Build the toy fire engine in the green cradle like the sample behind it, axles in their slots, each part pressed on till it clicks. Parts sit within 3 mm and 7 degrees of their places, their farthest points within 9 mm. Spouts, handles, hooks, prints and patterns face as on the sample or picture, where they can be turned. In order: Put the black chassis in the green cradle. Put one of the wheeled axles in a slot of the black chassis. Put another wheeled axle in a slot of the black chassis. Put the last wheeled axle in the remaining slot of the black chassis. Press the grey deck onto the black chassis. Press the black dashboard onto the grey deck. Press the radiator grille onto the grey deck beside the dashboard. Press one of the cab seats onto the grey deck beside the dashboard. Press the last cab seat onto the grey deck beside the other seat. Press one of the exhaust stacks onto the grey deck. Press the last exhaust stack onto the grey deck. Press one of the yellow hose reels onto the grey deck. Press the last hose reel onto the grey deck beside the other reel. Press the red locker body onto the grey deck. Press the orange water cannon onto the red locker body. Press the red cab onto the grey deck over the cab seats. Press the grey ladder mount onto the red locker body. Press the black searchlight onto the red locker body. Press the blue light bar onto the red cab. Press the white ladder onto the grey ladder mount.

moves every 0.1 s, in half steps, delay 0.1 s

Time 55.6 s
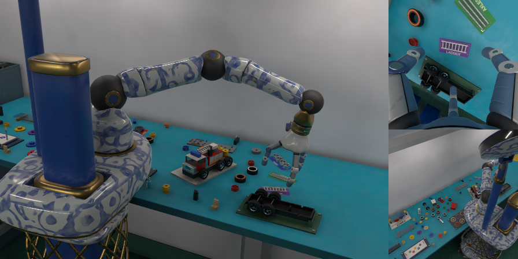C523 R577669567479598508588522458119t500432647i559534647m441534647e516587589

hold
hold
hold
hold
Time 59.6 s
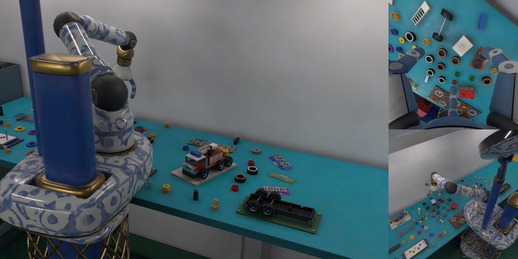C523 R419652697481598508589521460119t500432647i559534647m441534647e395565623

R409536579e501562531
R422554568e506568531
R440564553
R460566537
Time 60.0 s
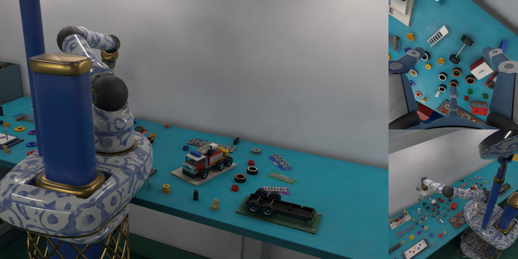C523 R401661712481598508589521460119t500432647i559534647m441534647e395578629

R478560522
R493546512
R500530504
R502516501
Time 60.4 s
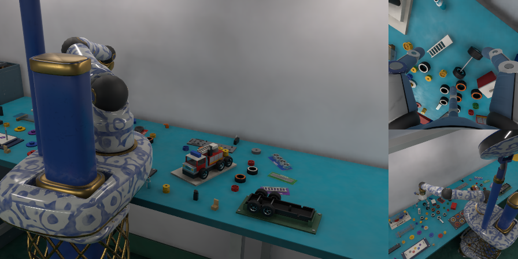C523 R396672716480598509589522460119t500432647i559534647m441534647e397588633

hold
hold
hold
hold
R503514499
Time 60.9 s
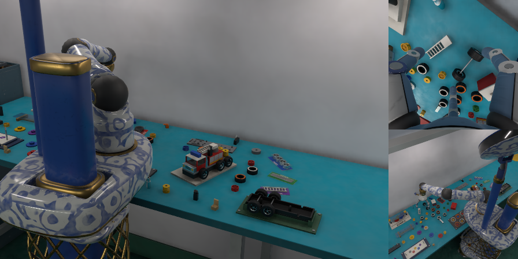C523 R396674716480598509589522460119t500432647i559534647m441534647e397589633

R503530499
R502538501
R502534501
R501528498
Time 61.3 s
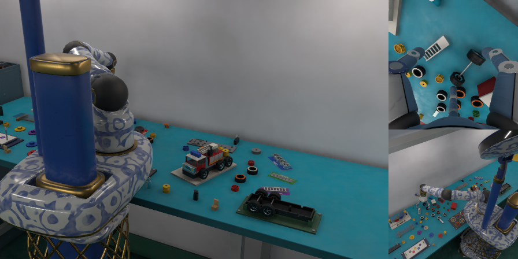C523 R396680716480598509589522460119t500432647i559534647m441534647e398592634

R501520498e494520499
Re496512500
hold
hold
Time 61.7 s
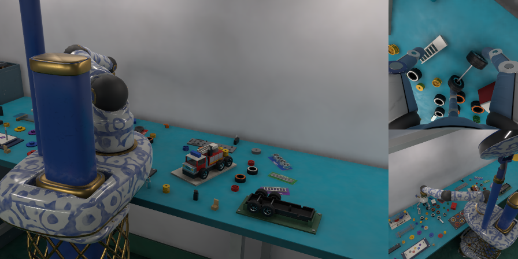C523 R397683716480598509589522460119t500432647i559534647m441534647e397595634

R500500500t500503500i497498500m503498500
Rt500505500i495497500m504497500
Rm504497500
Rt500503500i496498500m505497500
Rt500502500
